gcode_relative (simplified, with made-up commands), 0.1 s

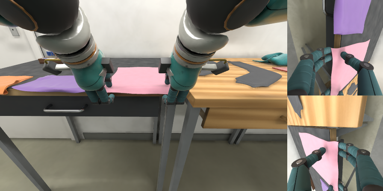R 480 -73 800, 64 3 -77, -77 -2 -64, 33, tips 0 -33 145, 12 16 147, -12 17 146. L 481 103 800, 64 0 -77, 77 0 64, 21, tips 0 23 145, 12 -16 147, -12 -16 147. Base. Head 0 29. Camera 187 0 944, 88 0 -48, 0 -100 0

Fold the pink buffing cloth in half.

T1 G91 G1 X0.6 Y0.0 Z0.9 A0.0 B0.0 C0.0 S28.4
T1 M100 (index) 0.0 -1.4 0.0
T1 M100 (middle) 0.0 -1.4 0.0
T2 G91 G1 X0.3 Y0.1 Z0.7 A0.0 B0.0 C0.0 S7.2
T2 M100 (thumb) 0.0 -9.9 -3.0
T2 M100 (index) 0.0 4.3 -2.3
T2 M100 (middle) 0.0 4.5 -1.9
